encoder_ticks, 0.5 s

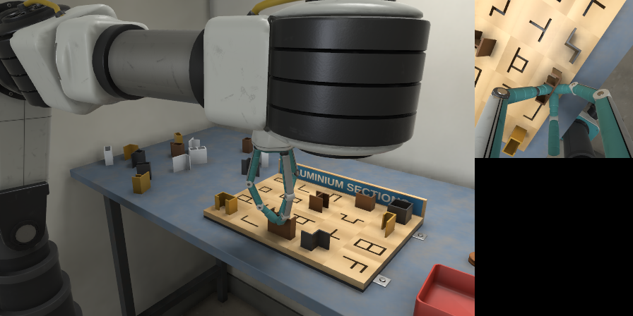R joints 115 87 -113 129 -95 84 39, 360 -331 858, 6 -1 -100, -100 -6 -6, 0, tips 0 -8 200, 5 3 199, -5 3 199. Torso joints 286. Base. Camera -139 -729 1217, 66 67 -35, 71 -71 -2
3353,3033,757,3511,973,3007,2491,0,0,-8,200,5,3,199,-5,3,199,286,0,0,2048

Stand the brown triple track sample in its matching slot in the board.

3339,3032,750,3510,959,2991,2492,0,0,2,197,-2,-5,196,0,-5,196,286,0,0,2048
